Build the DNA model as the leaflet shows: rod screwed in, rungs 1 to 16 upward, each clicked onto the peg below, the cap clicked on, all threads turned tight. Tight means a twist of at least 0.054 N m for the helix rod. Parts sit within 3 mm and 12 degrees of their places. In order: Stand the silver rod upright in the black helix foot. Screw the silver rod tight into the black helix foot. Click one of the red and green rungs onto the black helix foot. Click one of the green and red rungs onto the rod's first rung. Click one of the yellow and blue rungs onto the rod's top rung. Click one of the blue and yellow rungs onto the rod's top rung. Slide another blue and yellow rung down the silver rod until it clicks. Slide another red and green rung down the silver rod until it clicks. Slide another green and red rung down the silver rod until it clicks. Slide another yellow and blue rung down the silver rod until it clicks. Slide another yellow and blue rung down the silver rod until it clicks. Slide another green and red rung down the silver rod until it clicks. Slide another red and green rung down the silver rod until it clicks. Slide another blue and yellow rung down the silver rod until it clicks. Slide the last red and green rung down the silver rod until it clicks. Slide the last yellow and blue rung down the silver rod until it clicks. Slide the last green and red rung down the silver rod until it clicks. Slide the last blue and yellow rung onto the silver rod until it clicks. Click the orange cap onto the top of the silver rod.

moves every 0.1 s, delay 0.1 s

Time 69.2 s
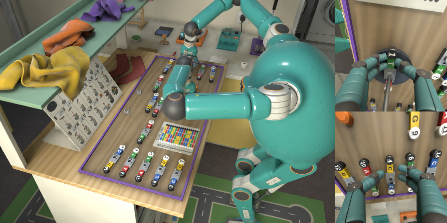C542 R527719587499600509407495536029t500477646i512522647m488523646e589632616 L523722512512599509403509524012t500515645i512486646m488485646e505659433

L499501500t500501500i500499500m500499500
Lt500502500i500498500m500498500
Lt500503500i500498500m500497500
Lt500504500i500497500m500496500
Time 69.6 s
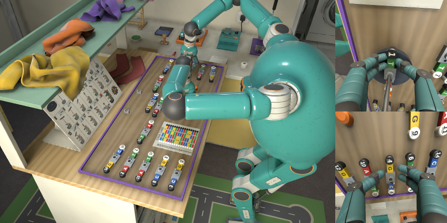C542 R527719587499600509407495536029t500477646i512522647m488523646e589632616 L522722512512599508405509528017t500517646i512484646m488483647e505659433

Lt500506500i500494500m500494500
Li500495500m500496500
L500496500
L500488500
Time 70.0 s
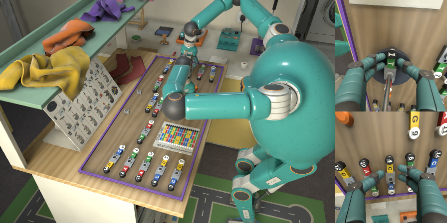C542 R527719587499600509407495536029t500477646i512522647m488523646e589632616 L522722512512599508405509528026t500522646i512480646m488479647e505659433

L507486504504501501500e499490497
L521492511511503503500
L525500512513503503500
L515506507508501502500
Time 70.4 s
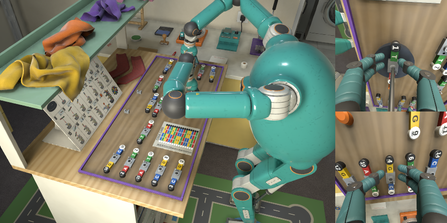C542 R527719587499600509407496536029t500477646i512522647m488523646e589632616 L526718514510598516405505531029t500524646i512478646m488478647e505656432

L504511503
L501514503
L502517502
L503516501499501498500
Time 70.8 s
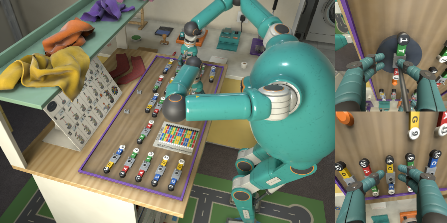C542 R527719587499600510407495536029t500477646i512522647m488523646e589632616 L529719516507597523405500531027t500522645i512478646m488478647e505659431

L504515501t500504503
Lt500505503
Lt500506504
L504509500t500507504
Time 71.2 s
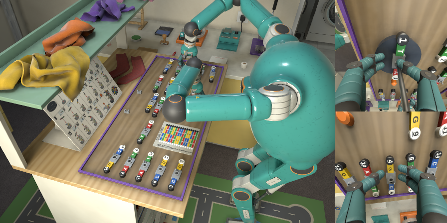C542 R527719587499600510407495536029t500477646i512522647m488523646e588632616 L529720517506597525405498531026t500520643i512478646m488478647e505659431

L503498499t500507505
L500491496t500507504
L495490493
L487492483t500498499
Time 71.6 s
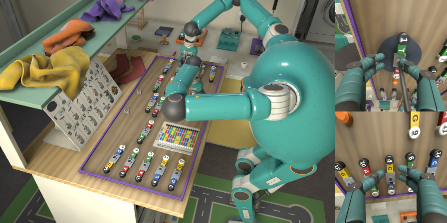C542 R527719588499600509407495536029t500477646i512522647m488523646e589632616 L529718515508597523405500532033t500527648i512478646m488478647e505658431

L476496469498501499500t500496498
L468499458497501499500
L464500453e511491453
L462501450498501500500
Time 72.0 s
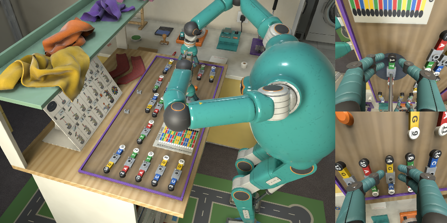C542 R527719587499600509407495536029t500477646i512522647m488523646e589632616 L518716501509597520406502533030t500524646i512478646m488478647e506656417

L461502449497501500500
L461502450497500500500
L461501451497500501500
L462502450497501500500
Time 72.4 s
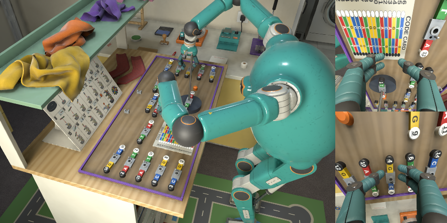C542 R527719587499600509407495536029t500477646i512522647m488523646e589632616 L500717478508598517406502533029t500524646i512478646m488478647e513652398

L462502449497501500500
L461502450
L461502450498501500500e510494486
L462502449497501500500
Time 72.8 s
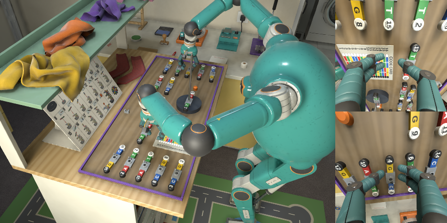C542 R527719587499600509407495536029t500477646i512522647m488523646e589632616 L483718456508599514406503534029t500524646i512478646m488478647e519651387

L461501450497501501500
L462502451497501501500
L463502451497500501500
L468501458498500501500
